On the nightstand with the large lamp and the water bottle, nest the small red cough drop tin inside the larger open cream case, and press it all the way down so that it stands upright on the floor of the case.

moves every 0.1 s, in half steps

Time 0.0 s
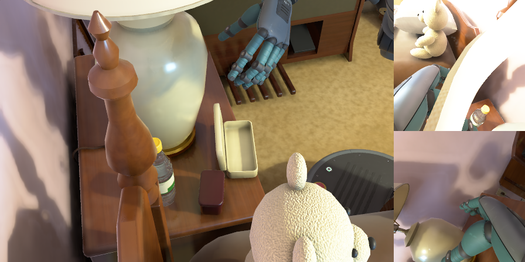C548 R535639521442495419420518557096t515488623i521606624m504606625r487607622l472604602e633680532 L509624407428568490486500599096t515512623i521394624m504394625r487393622l472396602e567572383

R502500500 L502498500
Lt500501499i500498499
Lt500508497i500491496m500495498r500498499
Lt499515492i500484491m500490494r500492495l499495497
Lt501520487i500478485m500481487r500485490l499489492
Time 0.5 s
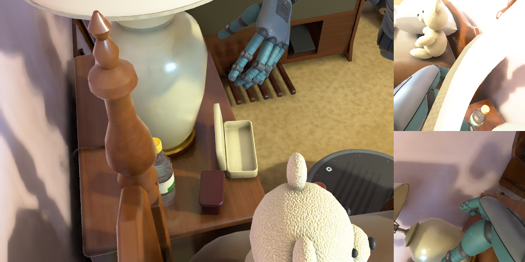C548 R535639521442495419420518557096t515488623i521606624m504606625r487607622l472604602e633680532 L509623407428568490486500599096t515519620i521389622m504390623r487391620l472395602e567572383

Lt502518486m500481486r500482488l498482484
Lt499510491i500489489r500488491l499486487
Lt499506495m500493494r500492494
R502498500 Lt499502497r500494495l499496495
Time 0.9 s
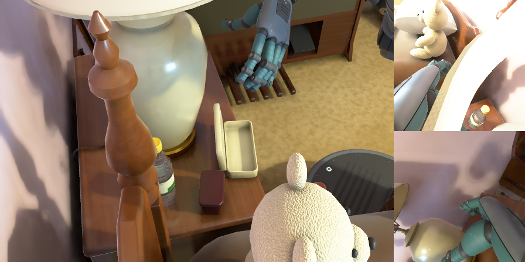C548 R535639521442495419420518557096t515488623i521606624m504606625r487607622l472604602e633680532 L509623407428568490486500599096t515536608i521371608m504371610r487374608l470378587e567572383

Lt500499500i500501501m500501501r500498498l500499498
L510502497504504498500t500498501i500502502m500501501
L521504489511510495500t500492506i500506504m500503502r500502502l500500499
L530504482519516490500t500498501i500502501m500501500r500501501
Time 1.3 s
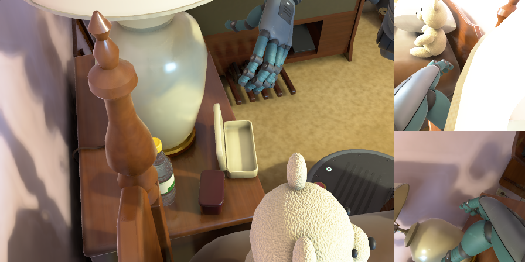C548 R535639521442495419420518557096t515488623i521606624m504606625r487607622l472604602e633680532 L511624407429570495490496599096t515534609i521373609m504371610r487372607l471379588e570574378

L534506482523520487500t500492505i500506503m500504502r500502502l500499499e545556426
L536510482525522487500t500501500i500500501m500502502e559556435
L534512482525522487500t500496503i500502502m500501501r500502502l500500499e566554444
L532514482525522487500t500487507i500507504m500504502e565560452
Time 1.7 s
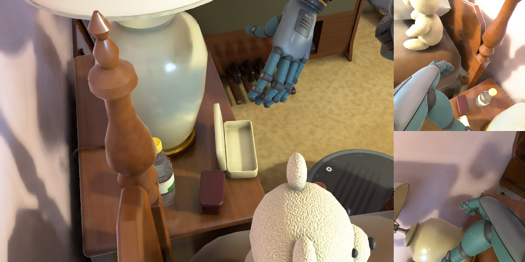C548 R535638521442495419420518557096t515488623i521606624m504606625r487607622l472604602e633680532 L518626403437575520505479598096t515530612i521376612m504374612r487374608l471379588e582587362

L530518482523522487500t500499501i500502501m500501501r500502502l500501501e557570457
L530522480523522487500t500494504i500504503m500503502
L528524481523522487500t500508497i500497499m500500502r500502501l500499499
L524530481525522489500t500501500i500501501m500501501
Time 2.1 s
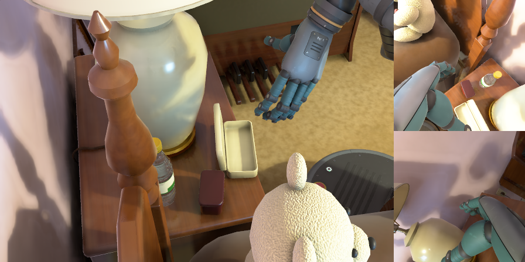C548 R535639521442495419420518557096t515488623i521606624m504606625r487607622l472604602e633680532 L525631400450575543518460590096t515524616i521380615m504377614r488376610l471381591e596603354

L522536481525524489500t500491504i500506503m500504502r500502501l500501500e551568490
L518546480523524489500t500501499i500500501m500501500e537584489
L512558480523526491500t500495502i500503501m500503501r500502502l500501501e528586497
Re498500500 L504572481519524492500t500506497i500497499m500500502e531570502
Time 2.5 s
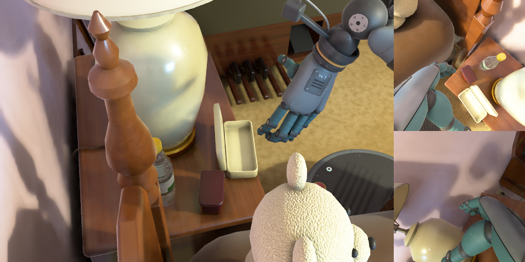C548 R535639521442495419420518557096t515488623i521606624m504606625r487607622l472604602e633680532 L528642397466568565530443576096t515523616i521381616m504379615r488378611l472384593e605620352

L496584482513520494500t500499501i500502501m500500501r500502502l500499499e527548507
L486592484506514499500t500491504i500505503m500502501e519536506
L476596487498508502500t500499500i500501500m500501500r500502502l500501501
L471592493489498505500t500493502i500503501m500503501
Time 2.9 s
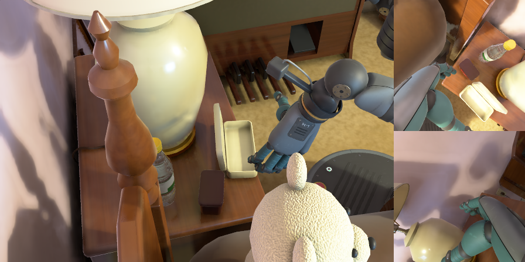C548 R535639521442495419420518557096t515488623i521606624m504606625r487607622l472604602e633680532 L525661393475564573538437568096t515518619i521385618m504380616r488380613l472385594e609629353

L468584498481490508500t500506498i500498500m500501502r500502501e475502495
L470572502475486509500t500501500i500499500m500499500r500502501e463502492
L474558503471484508500t501488504i500506503m500503501r500502501l500501501e452500490
L480544504471480508500t500501500i501500500m500501500r500502501
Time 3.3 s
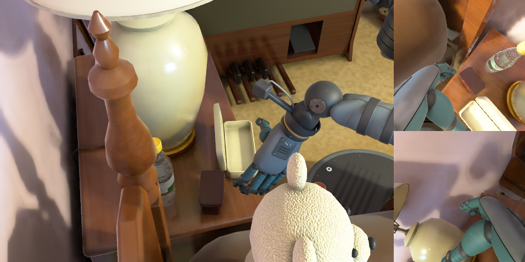C548 R535639521442495419420518557096t515488623i521606624m504606625r487607622l472604602e633680532 L518678393466573559535452580096t515519619i521384618m504381617r488382615l472385594e602630352

L485536506471480508500t500494502i500504502m500503501r500502501l500502502
L487528506469480508500t500509497i500498500m500500501r500502501
L489520505468478506500t500498500i500501500r500502502l500502502
L491514507470478506500t500484504i500508503m500504501
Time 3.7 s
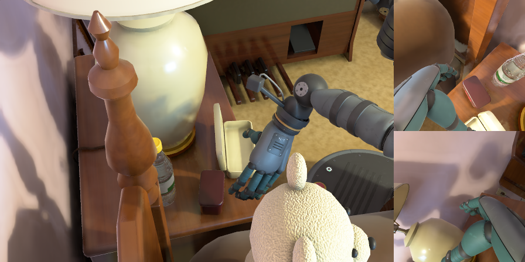C548 R535639521442495419420518557096t515488623i521606624m504606625r487607622l472604602e633680532 L514685393455582535523473594096t515518619i521386619m504383618r488384616l472387596e585629352

L495512507472478505500t500502500i500500501m500503503
L499508506472478505500t500491503i500505502m500503501
L499504506474480503500t500512496i500496499m500499501
L501502506478484503500t500507497m500500501
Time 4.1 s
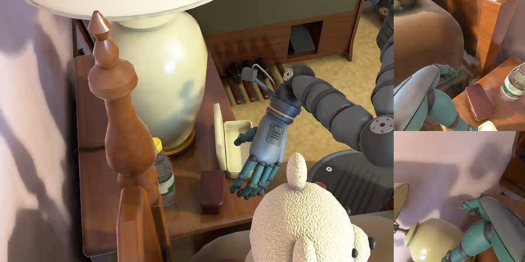C548 R535639521442495419420518557096t515488623i521606624m504606625r487607622l472604602e633680532 L512687394448585510509494599096t515511622i521390621m504386620r488385617l472388597e564627357

L503502506482486502500
L504500503488490501500
hold
hold
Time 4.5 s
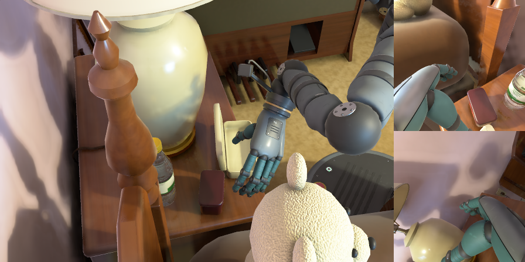C548 R535639521442495419420518557096t515488623i521606624m504606625r487607622l472604602e633680532 L513688394447585498502503600096t515520619i521387620m504386621r488385617l472388597e554626363

hold
hold
hold
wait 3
L478502501t500497502i500503502m500504502r500504502l500502502
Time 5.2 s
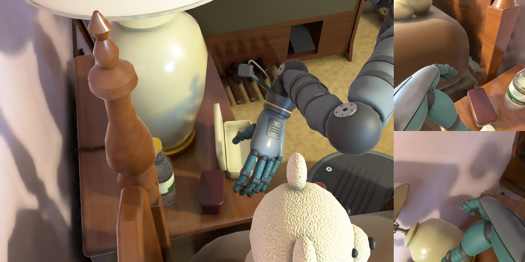C548 R535639521442495419420518557096t515488623i521606624m504606625r487607622l472604602e633680532 L513688394447585498502503600096t515520618i521387620m504386621r488385617l472388597e554626362

L451506498t500496501i500503501m500502500l500504503
L437514498t500485504i500509503m500505501l500503502
L437524498502500500500t500498501i500502501m500501500
L449536498t500489503i500507502m500504501
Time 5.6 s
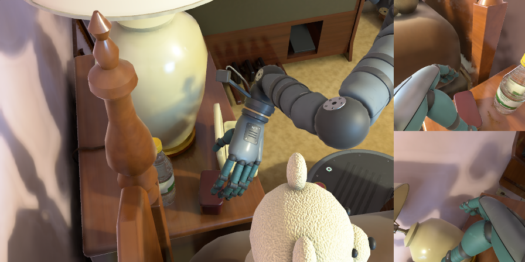C548 R534639521442495419420518557096t515488623i521606624m504606625r487607622l472604602e633680532 L500691394447585499501502600096t515510622i521393622m504390622r488389619l472392599e550625366

L464544498t500479503i500512503m500507501
L482548498t500505499i500497499m500499501
L496546498i500493498e482514520
L504540500i500490497m500495500
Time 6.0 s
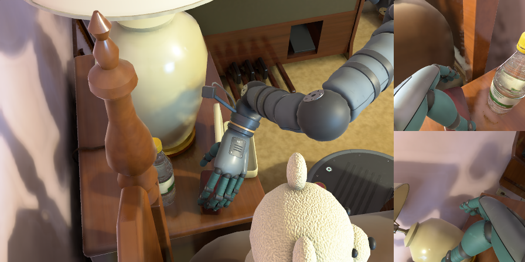C548 R535639521442495419420518557096t515488623i521606624m504606625r487607622l472604602e633680532 L494702393447585499502502600096t515509623i521393623m504391623r488389619l472391599e544627371

L506534499
L508528501
L508524501
L506514499
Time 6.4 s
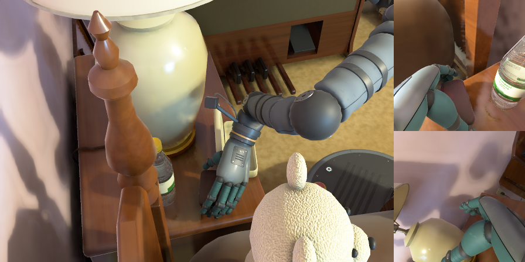C548 R535639521442495419420518557096t515488623i521606624m504606625r487607622l472604602e633680532 L496709393447585499502502600096t515516621i521390622m504389623r488389619l472391599e542629373

L504504500
hold
Lt500497502i500501501m500503502r500503502l500503502
Lt500492503i500507503m500509502r500509502l500507505
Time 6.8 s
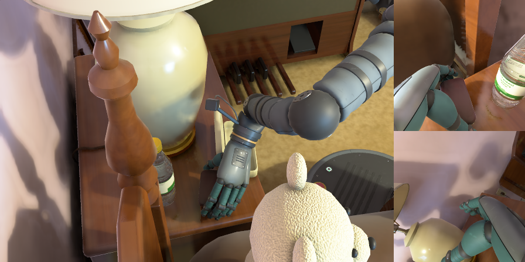C548 R535639521442495419420518557096t515488623i521606624m504606625r487607622l472604602e633680532 L496709393447585499502502600096t515516622i521390622m504390624r488390620l472393600e542629373

Lt500488504i500511504m500513502r500512502l500509506
Lt500498501i500511503m500512501r500511501l500508505
Lt500503499i500499500m500511500r499500500l500507503
Lt500487503i500502501m500502500r500502500l500502501
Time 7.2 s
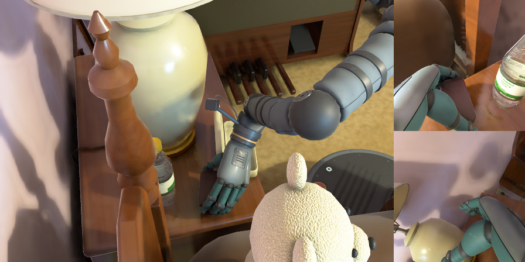C548 R535639521442495419420518557096t515488623i521606624m504606625r487607622l472604602e633680532 L496709393447585499502502600096t515514622i521397625m504403625r487399621l472403606e542629373

Lt500467505i499508503m500503500r500502500
Lt501455503i499518504m500506500r500506501
Lt500461502i499520504m500510500r500507501
Lt499462502i499525505m501515500r501508502l500502501
hold
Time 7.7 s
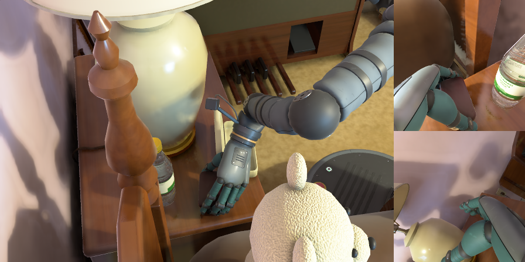C548 R535639521442495419420518557096t515488623i521606624m504606625r487607622l472604602e633680532 L496709393447585499502502600093t517507625i522396625m504402626r487400621l472403606e542629373

Lt498463501r501508501
Lm501512499r501506501
L502500500
L509492493
L518482486
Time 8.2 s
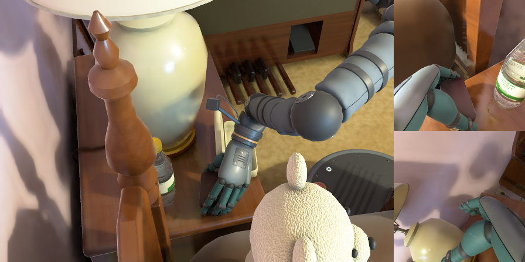C548 R534639521442495419420518557096t515488623i521606624m504606625r487607622l472604602e633680532 L497708392447585499502502600092t516507625i522397625m504402625r488401621l472404606e543629373

L532470478500498500500
L542464479
L557458487500496500500
L569458502500494500500t497461502m501512500r500506501
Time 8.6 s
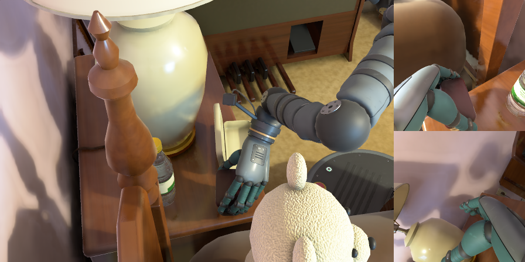C548 R535638521442495419420518557096t515488623i521606624m504606625r487607622l472604602e633680532 L507700388447585498499502600092t516507625i522397625m504402625r488401621l472404606e551627365

L564468533500492500500
L552480562500492500500
L532490581500494500500
L515498587500494500500
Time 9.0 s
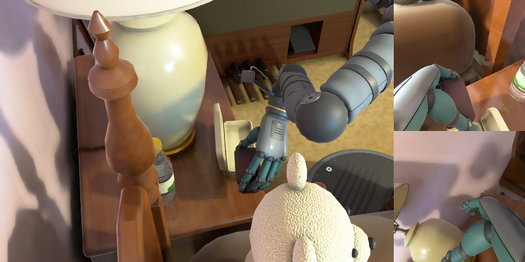C548 R534639521442495419420518557096t515488623i521606624m504606625r487607622l472604602e633680532 L517696402447585495494502600093t514508624i522397625m504402626r487400621l472404606e544628371

L503502588500494500500e425512596
L496504585t500460502i498521504
L492504582
L491506574500500500500e462500587
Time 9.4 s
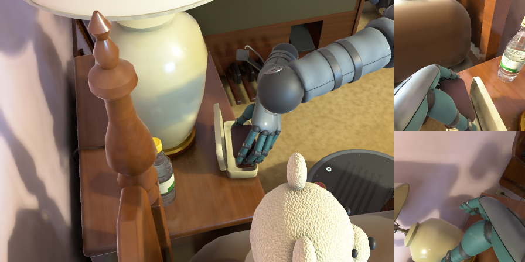C548 R535639521442495419420518557096t515488623i521606624m504606625r487607622l472604602e633680532 L515698420448585494492502600093t514508624i521397625m503403626r487401621l472404606e531631391

L493504561e471490576
L494502547e481488559
L497502527
hold
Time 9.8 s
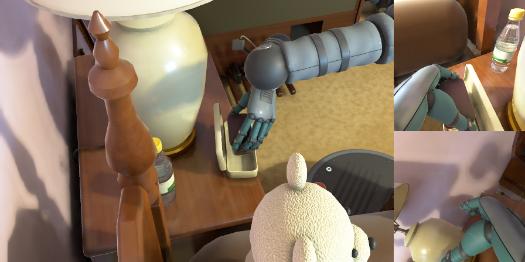C548 R535639521442495419420518557096t515488623i521606624m504606625r487607622l472604602e633680532 L514698429447585494492502600093t514508624i521397625m503403626r487401621l472404606e526629403

hold
Lt501461502r501507501
hold
hold
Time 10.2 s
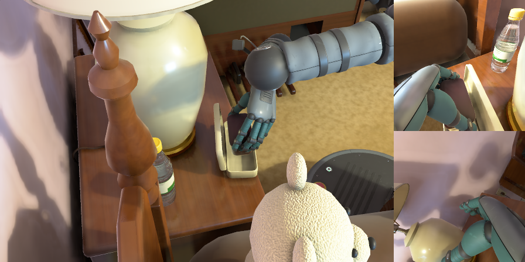C548 R535639521442495419420518557096t515488623i521606624m504606625r487607622l472604602e633680532 L514698429448585494492502600093t515507624i521397625m503403626r487401621l472404606e526629403

L502512502500500504500
L500524504501502508500
L500528502499502506500
L500528500
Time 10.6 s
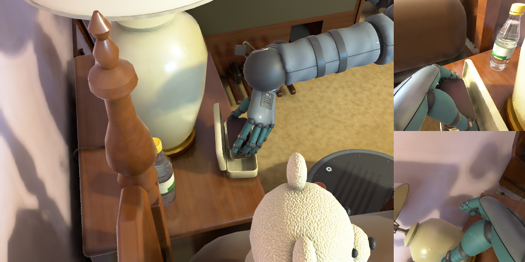C548 R535639521442495419420518557096t515488623i521606624m504606625r487607622l472604602e633680532 L514703429444583494492502600093t515507624i521397625m503403626r487401621l472404606e526632405

L502524500
L502518502
L502514500
L502512500
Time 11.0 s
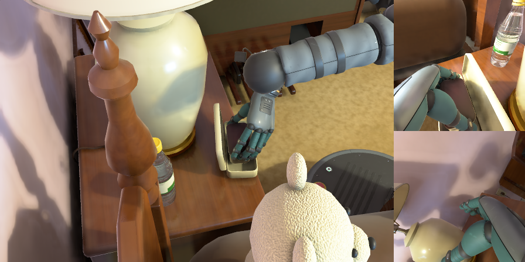C548 R535639521442495419420518557096t515488623i521606624m504606625r487607622l472604602e633680532 L514708429444583494492502600093t515507624i521397625m503403626r487401621l472404606e526635407

L502508500
hold
L502504500502500500500
hold
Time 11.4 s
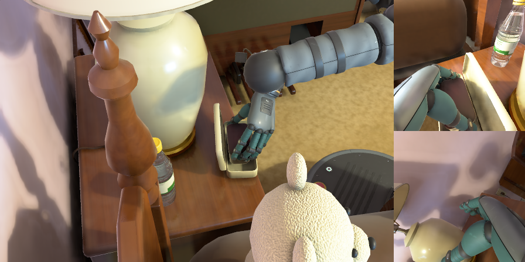C548 R535639521442495419420518557096t515488623i521606624m504606625r487607622l472604602e633680532 L514708429444583493492503600093t515507624i522397625m504403626r488401621l472404606e526635408

hold
L500502498t499471503i498516503m502509500r500505501
L500500498t500490502i499505501m501503500r500502500
Lt500501500i500499500m500499500r500499500
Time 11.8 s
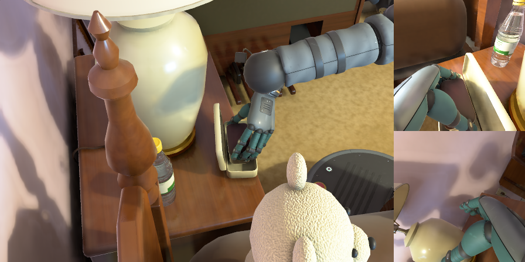C548 R535639521442495419420518557096t515488623i521606624m504606625r487607622l472604602e633680532 L514708429444583493492503600095t515509624i522396625m504403626r487401621l472404606e526635407

L502500500t500501499i500499500m500498500r500498500l500499499
Lt500500499i500498499m500497500r500497500l500498499
L502496500t500500499i500497499m500497500r500497500l500497499
L504476500t500502498i500497498m500497500r500497500l499495498
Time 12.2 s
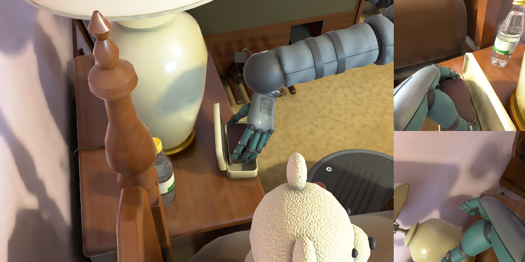C548 R535639521442495419420518557096t515488623i521606624m504606625r487607622l472604602e633680532 L514707429444583494492502600096t515511623i522394624m504399626r487398621l472402606e526635407

L508454499t500502499
L516436500t500501500m500497500r500498500l500497499e495456495
L526426501m500493498r500494499l500494497e495442507
Re502494496 L536426502t500501500i500496498l501495497e495438513
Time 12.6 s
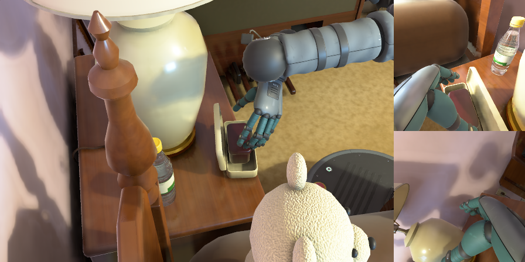C548 R535638521442495419420518557096t515488623i521606624m504606625r487607622l472604602e633680532 L518693429444583494492502600096t515512622i522396625m504394625r487393621l472397603e526626406

L542436501t500502500l500495497e496440519
L540452499l500496497e499450522
L534464500e501462522
L522480499t500501500i500495498e499478512
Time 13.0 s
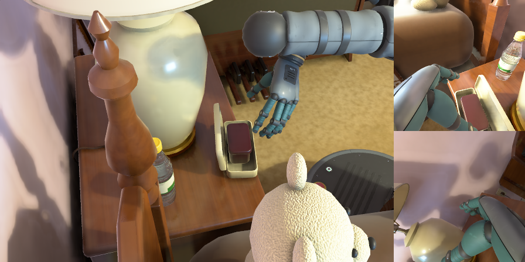C548 R535639521442495419420518557096t515488623i521606624m504606625r487607622l472604602e633680532 L526683429444583494493502600096t515514622i521396625m504391624r487391620l472395602e525615410

Ll499496498
hold
Ll499497498
Ll500501500
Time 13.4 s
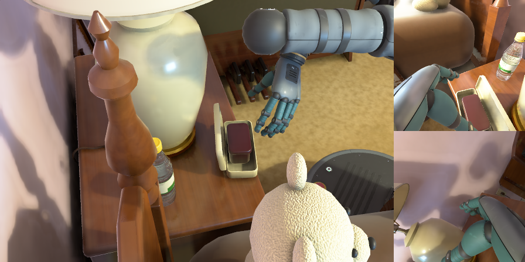C548 R535639521442495419420518557096t515488623i521606624m504606625r487607622l472604602e633680532 L526683429444583494492502600096t515515622i521394624m504391624r487391620l471392600e525614410

hold
hold
hold
hold
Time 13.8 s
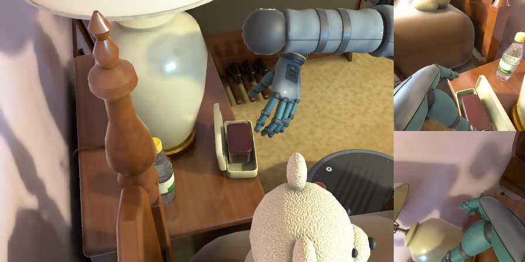C548 R535639521442495419420518557096t515488623i521606624m504606625r487607622l472604602e633680532 L526683429444583494492502600096t515515622i521394624m504391624r487391620l472393600e525614410

hold
hold
hold
hold
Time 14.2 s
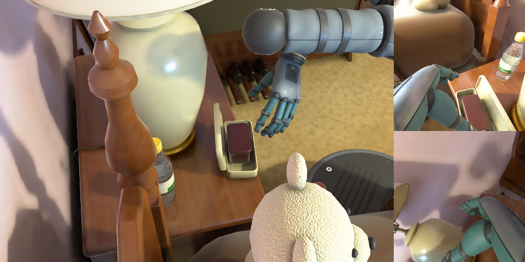C548 R535639521442495419420518557096t515488623i521606624m504606625r487607622l472604602e633680532 L526683429444583494492502600096t515515622i521394624m504391624r487391620l472393600e525614410

done
